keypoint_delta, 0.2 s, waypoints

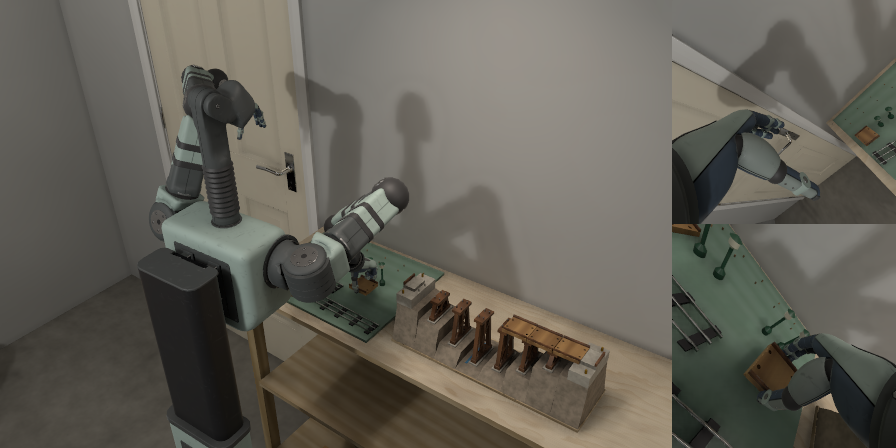R 11 1178 1584, 1 100 0, 64 -1 77, 53, tips 13 8 105, 20 74 106, 5 73 105, -8 34 49. L -293 784 1826, 0 100 0, -60 0 -80, 81, tips 13 10 103, 18 -89 104, 3 -89 105, -11 -90 102. Base. Camera 2092, -3 52 85, 100 6 0

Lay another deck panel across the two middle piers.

R523454480508499511490499489t500516499i499492500m500490499r500501499 L500500499 B500500500
